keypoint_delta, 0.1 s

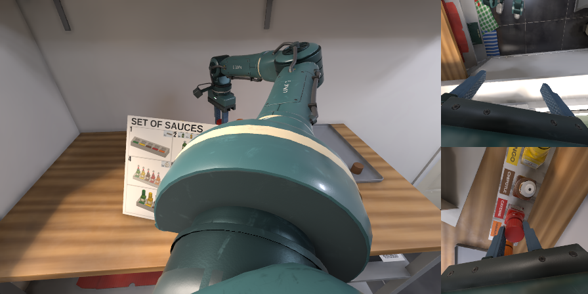R 2 383 674, 0 100 1, -56 -1 83, 33. L -463 144 -165, 0 100 0, -25 0 -97, 110. Base. Head -76 36. Camera 1398, 0 59 81, 100 0 0

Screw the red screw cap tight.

R499500500474500501526500499 L500500500
